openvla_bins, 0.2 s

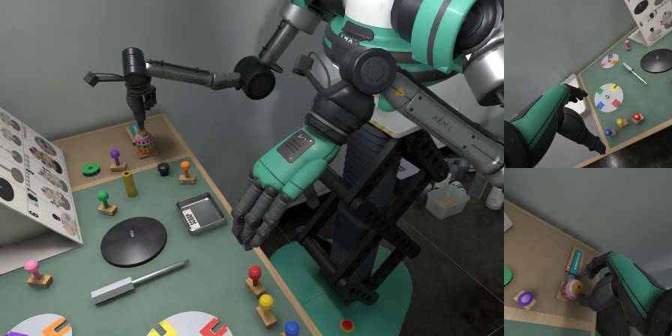R -313 -134 1069, 2 81 59, -29 -56 78, 37, tips 15 20 124, 24 72 125, 6 73 125, -10 40 66, -22 39 59. L 36 65 528, 2 80 61, 89 -30 35, 96, tips 15 12 123, 21 -106 124, 4 -106 125, -12 -107 122, -28 -104 102. Base. Camera 640, -2 -80 -60

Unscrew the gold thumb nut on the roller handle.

129 133 131 130 189 171 94 127 126 128 128 127 128 128 128 128 128 128 128 128 128 128 128 128 128 128 128 128 255 128 128 128 128 128 128 128 128 128 128 128 128 128 128 128 128 128 128
